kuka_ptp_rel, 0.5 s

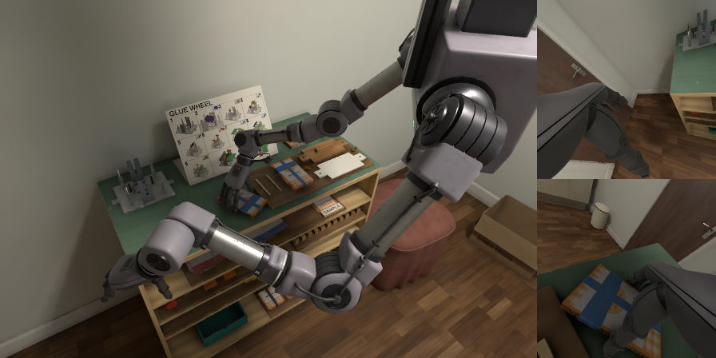R joints 37 -4 35 33 -65 -81, 560 -131 21, -5 -2 -100, 32 95 -4, 96, tips 15 -12 123, 26 105 124, 5 106 125, -16 106 122, -40 102 103. L joints 24 24 90 24 -76 0, 592 424 257, 0 0 -100, -100 0 0, 96, tips 15 12 123, 26 -105 124, 5 -106 125, -16 -106 122, -40 -102 103. Torso joints 608. Base. Camera 216 777 954, 19 -73 -65, -96 -26 1

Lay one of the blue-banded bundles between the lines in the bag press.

R: PTP_REL {A1 0.35, A2 0.03, A3 -1.06, A4 0.21, A5 0.59, A6 -0.44}
R: GRIP(90.5)
R: SET_thumb({thumb_x 0.0, thumb_y 6.6, thumb_z 1.0})
R: SET_index({index_x -0.5, index_y -6.6, index_z 1.0})
R: SET_middle({middle_x 0.0, middle_y -6.6, middle_z 0.0})
R: SET_ring({ring_x 0.5, ring_y -6.7, ring_z 0.0})
R: SET_little({little_x 1.0, little_y -5.1, little_z 2.6})
